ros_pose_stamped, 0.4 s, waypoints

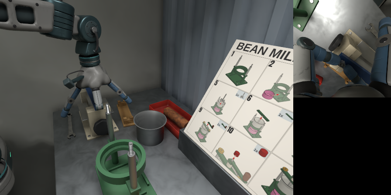R 483 -1 115, 0 0 -100, 17 99 0, 16, tips 0 -18 127, 110 0 149, 0 17 127, -111 0 149. Base. Camera 366 -527 431, 45 75 -48, 85 -52 -2
pose: {position: {x: 0.4828, y: -0.0014, z: 0.1151}, orientation: {x: 0.085, y: 0.996, z: 0.000, w: 0.001}}
gripper: {position: 0.0158}
thumb: {thumb_x: 0.0000, thumb_y: -0.0176, thumb_z: 0.1268}
index: {index_x: 0.1103, index_y: 0.0000, index_z: 0.1491}
middle: {middle_x: 0.0000, middle_y: 0.0172, middle_z: 0.1269}
ring: {ring_x: -0.1109, ring_y: 0.0000, ring_z: 0.1488}
base: {forward: 0.0000, left: 0.0000, turn_left: 0.000}

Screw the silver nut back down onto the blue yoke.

pose: {position: {x: 0.4826, y: -0.0014, z: 0.1151}, orientation: {x: -0.361, y: 0.932, z: 0.001, w: 0.000}}
gripper: {position: 0.0104}
thumb: {thumb_x: 0.0000, thumb_y: -0.0129, thumb_z: 0.1279}
index: {index_x: 0.1234, index_y: 0.0000, index_z: 0.1388}
middle: {middle_x: 0.0000, middle_y: 0.0126, middle_z: 0.1279}
ring: {ring_x: -0.1237, ring_y: 0.0000, ring_z: 0.1376}
